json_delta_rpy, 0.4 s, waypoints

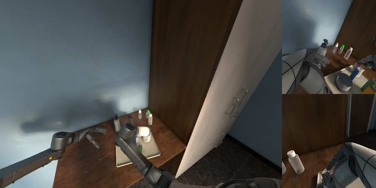R 637 -249 113, 58 -27 -77, -44 -90 -1, 9, tips 16 33 134, 17 68 135, 7 47 76, -11 44 70. L 650 71 143, -36 -73 -57, -90 44 0, 104, tips 9 10 133, 25 -112 135, 6 -113 135, -11 -113 131. Base. Camera 142 -30 742, 82 -31 -48, -35 -94 0

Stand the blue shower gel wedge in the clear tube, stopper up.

{"right": {"position": {"x": -17.8, "y": 28.1, "z": 24.2}, "rotation": {"roll": 1.2, "pitch": 3.2, "yaw": 5.9}, "grip": 0.14, "thumb": {"thumb_x": -1.0, "thumb_y": -4.0, "thumb_z": 0.0}, "index": {"index_x": -1.0, "index_y": 4.0, "index_z": 0.0}, "middle": {"middle_x": -1.0, "middle_y": 0.6, "middle_z": 2.8}, "ring": {"ring_x": 0.0, "ring_y": 0.0, "ring_z": 1.7}}, "left": {"position": {"x": 0.7, "y": -0.3, "z": -0.3}, "rotation": {"roll": -0.1, "pitch": -0.5, "yaw": 0.0}}, "base": {"forward": 0.2, "left": -0.4, "turn_left": 0.0}}
